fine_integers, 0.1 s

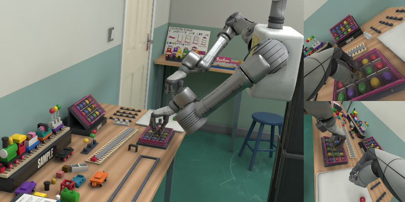R 463 -350 162, 0 0 -100, 78 63 0, 0, tips 17 41 134, 20 53 135, 7 47 74, -11 45 65. L 508 -140 47, 5 -5 -100, -100 1 -5, 0, tips 18 -44 133, 26 -64 135, 6 -56 135, -11 -46 60. Base. Camera 324 1904 802, 11 -95 -28, -99 -13 8
46279,-35009,16235,-13519,-28349,-43,0,1694,4055,13365,2010,5326,13506,662,4718,7407,-1060,4501,6517,50764,-13955,4735,-22048,22320,-1146,0,1758,-4435,13343,2632,-6393,13542,621,-5583,13457,-1091,-4622,6025,0,0,0

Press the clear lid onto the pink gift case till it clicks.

46389,-35049,16184,-13512,-28342,-26,0,1796,4370,13270,1977,5615,13499,661,4719,7396,-1057,4467,6584,50741,-13857,3342,-22071,22305,-1039,0,1956,-6323,12547,2332,-5285,13140,619,-4877,12966,-1088,-4567,6049,0,7,0
